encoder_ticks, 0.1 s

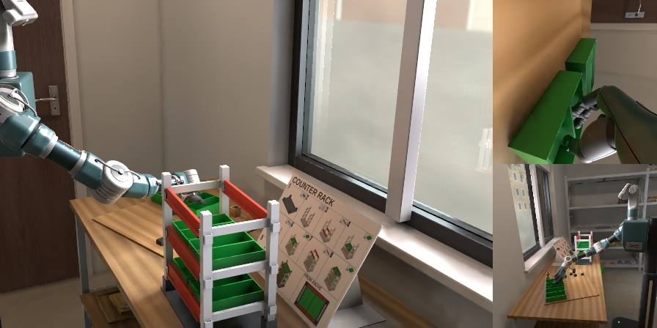R joints 51 -1 -65 44 102 -39 -134, 630 219 46, 63 44 -64, -56 83 1, 17, tips 15 31 124, 24 63 126, 7 62 125, -10 40 66, -21 39 59. Torso joints 730. Base. Camera 394 -1628 776, 21 93 -30, 98 -21 2
2629,2036,1309,2554,3210,1603,527,17,15,31,124,24,63,126,7,62,125,-10,40,66,-21,39,59,730,0,0,2048

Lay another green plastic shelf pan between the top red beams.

2631,2030,1295,2532,3239,1611,499,17,15,32,124,24,63,126,7,63,125,-10,41,65,-21,39,59,730,0,0,2048
